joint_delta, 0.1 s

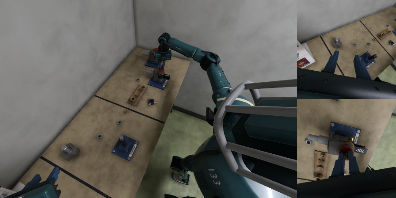R joints 94 77 -85 65 -93 98 58, 423 -609 171, 0 0 -100, -94 -34 0, 12. L joints 104 50 -76 82 -73 71 -14, 587 203 366, 46 -54 -71, -76 -64 -1, 40. Torso joints 434. Base. Camera 287 171 819, 17 -58 -80, -96 -30 0

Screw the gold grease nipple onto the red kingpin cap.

R503498495495502499777488 L499500500500500499500500
